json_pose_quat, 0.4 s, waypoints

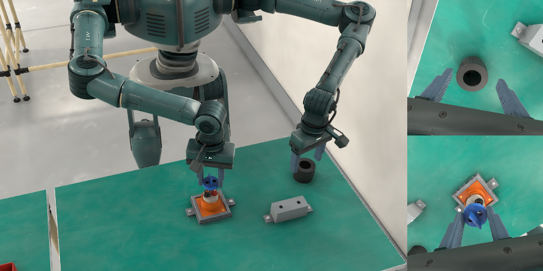R 511 8 111, 0 1 -100, -36 -93 -1, 39. L 458 289 66, 0 0 -100, 35 -94 0, 76. Base. Camera 1252 -157 958, -72 14 -67, 20 98 -1
{"right": {"position": [0.511, 0.008, 0.111], "rotation": [0.003, -0.983, 0.182, 0.000], "gripper": 0.039}, "left": {"position": [0.458, 0.289, 0.066], "rotation": [0.002, 0.984, 0.176, -0.001], "gripper": 0.076}, "base": [0.000, 0.000, 0.000]}

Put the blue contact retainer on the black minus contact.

{"right": {"position": [0.511, 0.008, 0.101], "rotation": [0.001, -0.982, 0.187, 0.000], "gripper": 0.029}, "left": {"rotation": [0.002, 0.985, 0.172, 0.000]}}
